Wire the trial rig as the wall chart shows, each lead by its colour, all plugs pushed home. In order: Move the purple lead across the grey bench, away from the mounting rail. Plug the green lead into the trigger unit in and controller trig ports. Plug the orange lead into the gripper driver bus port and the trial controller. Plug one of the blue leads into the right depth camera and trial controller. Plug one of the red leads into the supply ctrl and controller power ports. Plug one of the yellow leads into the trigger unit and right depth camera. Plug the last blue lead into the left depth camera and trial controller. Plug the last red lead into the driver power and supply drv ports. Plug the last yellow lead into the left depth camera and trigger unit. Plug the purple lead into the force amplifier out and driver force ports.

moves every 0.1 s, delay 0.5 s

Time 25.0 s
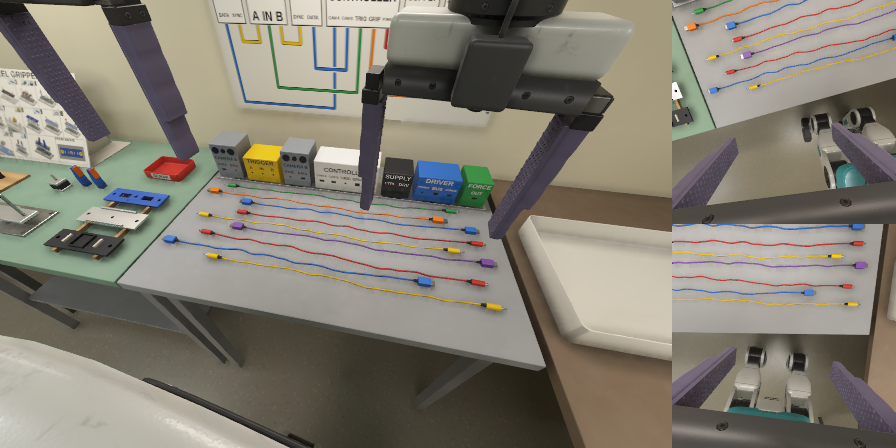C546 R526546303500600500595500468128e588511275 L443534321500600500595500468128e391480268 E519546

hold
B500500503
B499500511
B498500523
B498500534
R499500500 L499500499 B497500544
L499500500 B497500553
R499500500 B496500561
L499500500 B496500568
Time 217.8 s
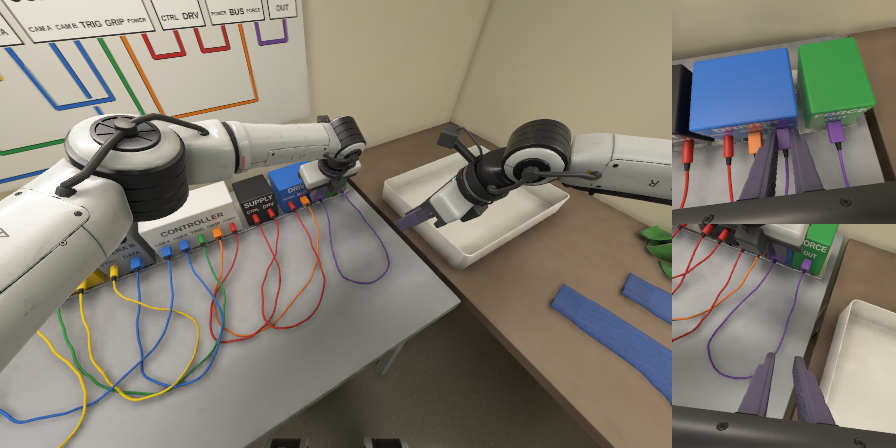C548 R537597343466586538574500567027e622527276 L487612382475587542586500550023e450534304 E500548

R500491484498518500500 L488481468498508499500
R500490485499518500500 L486484466497508499500
R499490484498518499500 L486486466497509499500
R499491484498518499500e486486512 L486486466497509499500
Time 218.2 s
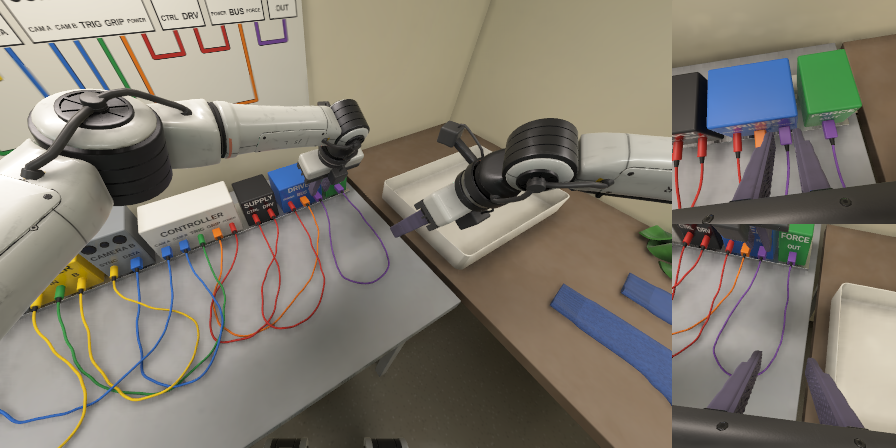C548 R538593337476588542588501548060e621524277 L488602378476587543587500549025e444525304 E500548

R500491484498517499500 L486486466497508500500
R501491484498517499500 L486486466498508500500
R500492486497516500500 L487487468498508500500
R499493489498513500500 L488489472497507500500
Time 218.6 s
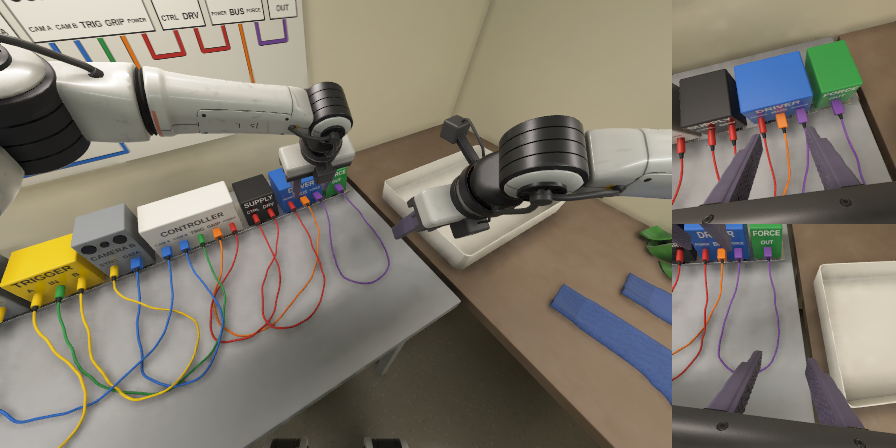C548 R538589330489588545597501522060e617521281 L482593364482588544592500538060e427517302 E500548

R500496493499508500500 L491492479497505500500
R500499496499504500500 L494494485498503500500
R500499498499503500500 L497496491499502500500
R500499498 L498498495
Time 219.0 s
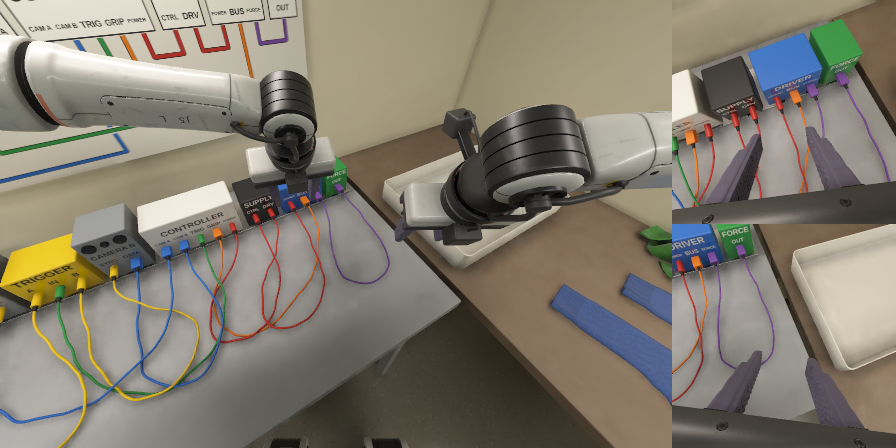C548 R538585324500590544600500499060e612516285 L477587351488589544596500527060e416513298 E500548

R500499499500501500500 L499500497499501500500
hold
L500500500500500500500
hold
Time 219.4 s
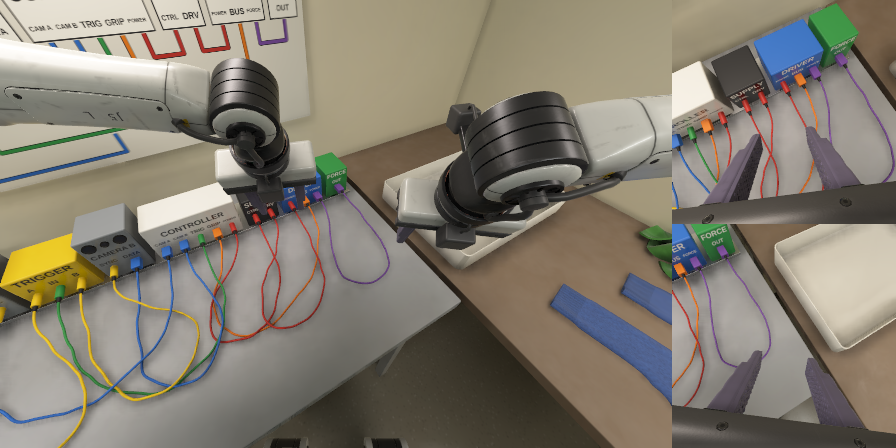C548 R538583321506590542599500485060e608514287 L473583341492590542598500519060e407510293 E500548

hold
hold
hold
hold
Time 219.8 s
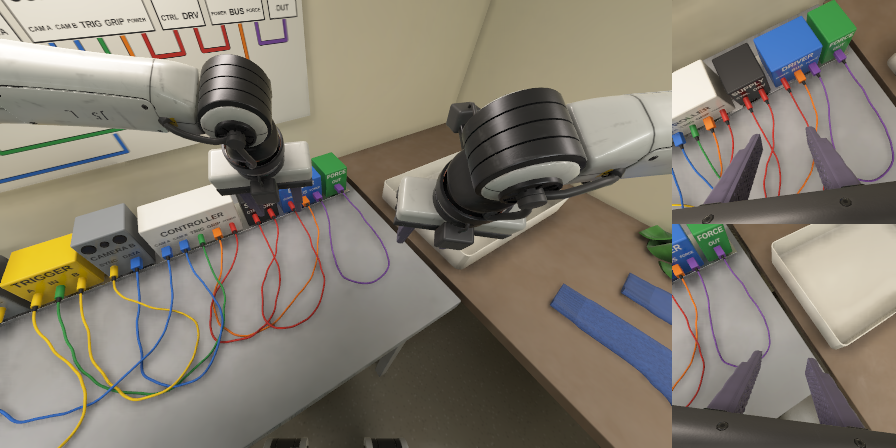C548 R538583320507591542599500483060e608514287 L473583339493591542598500517060e406510293 E500548

hold
hold
hold
hold
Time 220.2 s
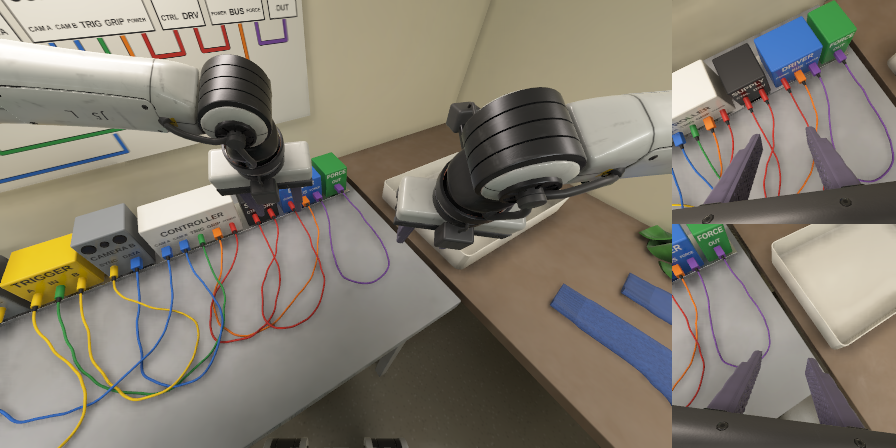C548 R538582320507591542599500483060e608514287 L473583339493590542598500518060e406510293 E500548

hold
hold
hold
hold
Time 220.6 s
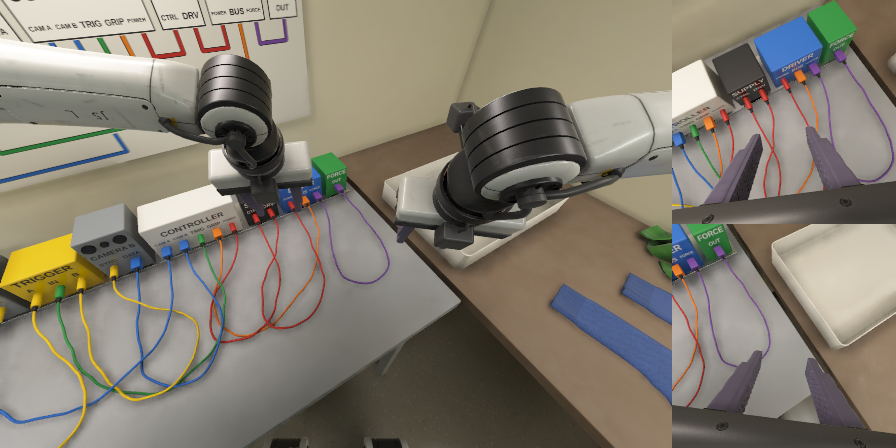C548 R538583320507591542599500483060e608514287 L473583340493590542598500518060e406510293 E500548

done
